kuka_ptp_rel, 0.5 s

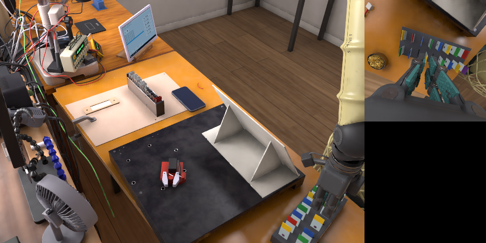R joints 139 -5 29 116 -33 -29 138, 603 38 134, 0 0 -100, -99 -12 0, 11. Torso joints 605. Base. Camera 1157 195 824, -46 -59 -67, -78 62 -1

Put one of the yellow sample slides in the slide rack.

PTP_REL {A1 -2.84, A2 -2.84, A3 -1.97, A4 -0.50, A5 0.10, A6 3.89, A7 0.29}
